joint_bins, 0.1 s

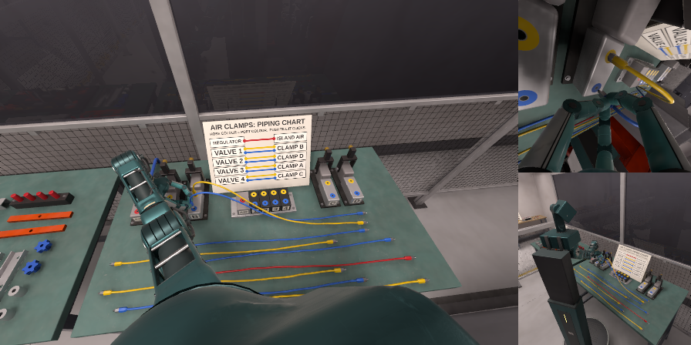R joints -5 49 50 -4 -102 131, 561 -44 94, -41 -57 -71, -43 -57 70, 0, tips 0 1 147, 10 6 151, -10 6 151. Torso joints 710. Base. Head -34 51. Camera 93 -43 750, 52 -35 -78, -56 -83 0

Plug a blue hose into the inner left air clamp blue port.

128 129 123 127 131 128 62 128 128 128 128 128 128 128 128 128 128 128 128 128 128 128
